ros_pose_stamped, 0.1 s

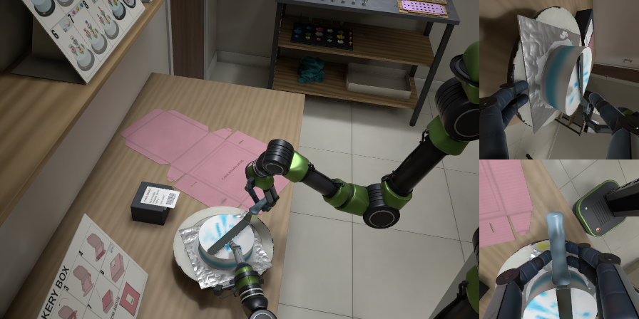R 528 -220 171, -14 0 -99, -86 50 12, 17, tips 0 -18 145, 12 17 146, -12 17 145. L 571 1 147, 37 -76 -53, 23 -48 85, 93, tips 0 56 145, 12 -55 146, -12 -54 146. Base. Camera 487 739 1221, 9 -73 -68, -98 -17 5
right_pose: {position: {x: 0.5275, y: -0.2197, z: 0.1707}, orientation: {x: 0.497, y: -0.865, z: -0.034, w: 0.062}}
right_gripper: {position: 0.0173}
right_thumb: {thumb_x: 0.0000, thumb_y: -0.0177, thumb_z: 0.1448}
right_index: {index_x: 0.0115, index_y: 0.0167, index_z: 0.1456}
right_middle: {middle_x: -0.0115, middle_y: 0.0167, middle_z: 0.1454}
left_pose: {position: {x: 0.5710, y: 0.0014, z: 0.1472}, orientation: {x: 0.854, y: 0.196, z: 0.109, w: 0.470}}
left_gripper: {position: 0.0930}
left_thumb: {thumb_x: 0.0000, thumb_y: 0.0556, thumb_z: 0.1451}
left_index: {index_x: 0.0115, index_y: -0.0545, index_z: 0.1458}
left_middle: {middle_x: -0.0115, middle_y: -0.0545, middle_z: 0.1459}
base: {forward: 0.0000, left: 0.0000, turn_left: 0.000}

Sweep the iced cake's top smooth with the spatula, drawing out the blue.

right_pose: {position: {x: 0.5044, y: -0.2058, z: 0.1702}, orientation: {x: 0.497, y: -0.865, z: -0.035, w: 0.063}}
right_gripper: {position: 0.0024}
right_thumb: {thumb_x: 0.0000, thumb_y: 0.0012, thumb_z: 0.1373}
right_index: {index_x: 0.0115, index_y: 0.0005, index_z: 0.1390}
right_middle: {middle_x: -0.0115, middle_y: -0.0003, middle_z: 0.1382}
left_pose: {position: {x: 0.5703, y: 0.0017, z: 0.1420}, orientation: {x: 0.853, y: 0.197, z: 0.108, w: 0.471}}
left_gripper: {position: 0.1037}
left_index: {index_x: 0.0115, index_y: -0.0652, index_z: 0.1443}
left_middle: {middle_x: -0.0115, middle_y: -0.0646, middle_z: 0.1448}
